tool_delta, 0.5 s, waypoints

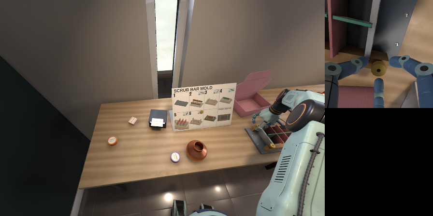R 626 672 417, 0 100 -1, -98 0 19, 43, tips 0 -30 147, 25 15 146, -26 15 146. Base. Head 8 50. Camera 746, 0 77 64, 100 0 0

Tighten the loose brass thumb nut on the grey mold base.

R500499500500500410463t500512499i487493500m514492500 B500499500 E501500
